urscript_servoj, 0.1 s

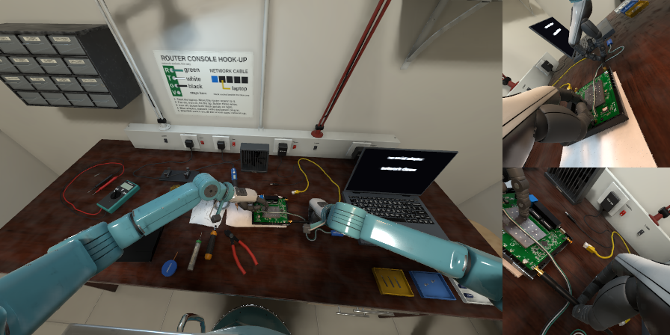R joints 45 48 -71 116 18 -71 70, 444 -197 769, -6 -1 -100, 100 1 -6, 0, tips 15 38 124, 16 54 125, 6 44 71. L joints 44 26 -58 88 63 -47 -28, 481 28 764, 5 -14 -99, -36 92 -15, 0, tips 33 -78 95, 29 -111 120, 5 -40 64. Torso joints 288. Base. Head 3 47. Camera 155 5 1343, 68 4 -73, 6 -100 0
servoj([0.7859, 0.8461, -1.2415, 2.0294, 0.3149, -1.2406, 1.2214]) # right
rq_move(255) # right
set_thumb([0.015, 0.038, 0.124]) # right
set_index([0.016, 0.054, 0.125]) # right
set_middle([0.006, 0.044, 0.071]) # right
servoj([0.7686, 0.4530, -1.0121, 1.5355, 1.1011, -0.8273, -0.4941]) # left
rq_move(255) # left
set_thumb([0.033, -0.078, 0.095]) # left
set_index([0.029, -0.111, 0.120]) # left
set_middle([0.005, -0.040, 0.064]) # left
set_torso([0.288])
set_base([0.000, 0.000, 0.0000])
set_head([0.0602, 0.8147])

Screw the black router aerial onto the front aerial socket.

servoj([0.9364, 0.7244, -1.1980, 1.7615, 0.8098, -1.3826, 0.9530]) # right
set_thumb([0.018, 0.060, 0.114]) # right
set_index([0.020, 0.034, 0.115]) # right
set_middle([0.006, 0.043, 0.069]) # right
servoj([0.7706, 0.4488, -1.0154, 1.5279, 1.0982, -0.8311, -0.4934]) # left
set_thumb([0.033, -0.078, 0.094]) # left
set_index([0.028, -0.110, 0.121]) # left
set_head([0.0577, 0.8148])
